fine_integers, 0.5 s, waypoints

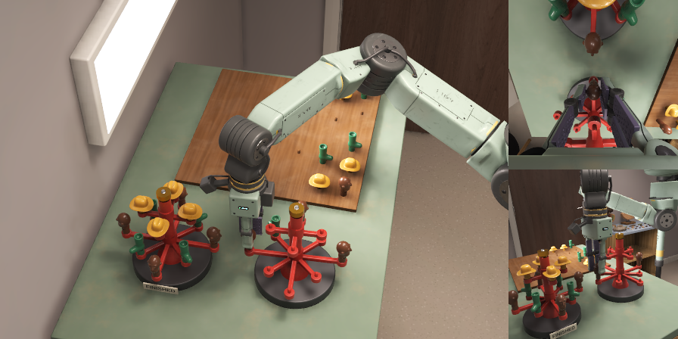R 695 268 117, 0 -2 -100, 20 -98 2, 24. Base. Camera 300 1208 1320, 26 -65 -71, -93 -36 -2
69511,26754,11650,31084,3085,8,2416,0,0,0

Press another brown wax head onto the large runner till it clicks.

69502,26747,10277,31087,3093,-1,5,-7,-7,0
